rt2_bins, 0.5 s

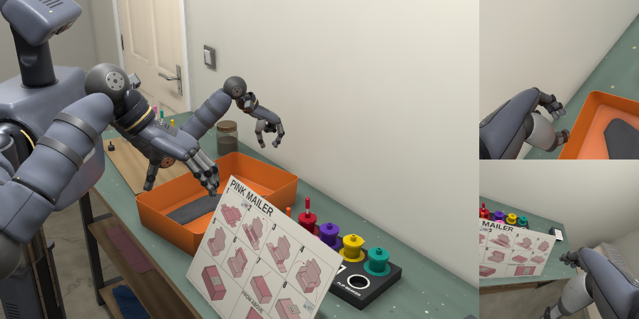R 459 -200 1321, 0 0 -100, 97 26 0, 96, tips 15 -12 123, 21 106 124, 4 106 125, -13 107 122, -28 104 102. L 460 548 1070, 1 -1 -100, -88 -48 0, 24, tips 14 -28 124, 24 -66 125, 6 -66 125, -10 -40 66, -21 -39 59. Base. Camera 792 -974 1783, -24 86 -44, 96 26 -2

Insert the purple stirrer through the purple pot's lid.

0 128 128 128 128 128 128 0 128 128 128 128 128 128 128 128 128 128 128 128 128 128 128 54 186 128 128 127 184 191 128 128 128 128 128 128 128 128 128 128 128 128 128 128 128 128 128 128
